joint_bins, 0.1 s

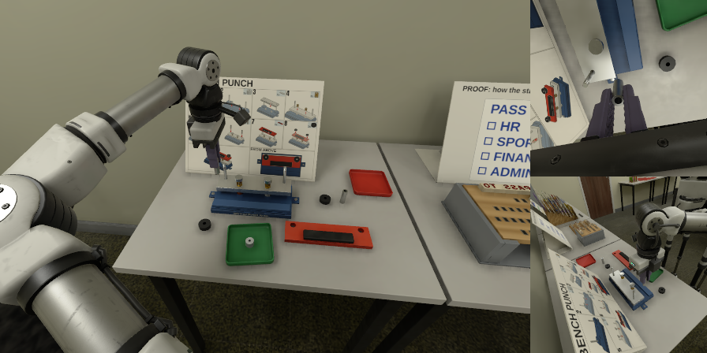R joints -66 105 79 90 75 100 64, 743 172 147, 1 0 -100, -100 2 -1, 13. Torso joints 493. Base. Head 5 40. Camera 255 7 515, 76 6 -64, 8 -100 0

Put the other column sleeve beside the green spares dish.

114 124 127 147 128 125 124 7 128 128 128 128 128 128
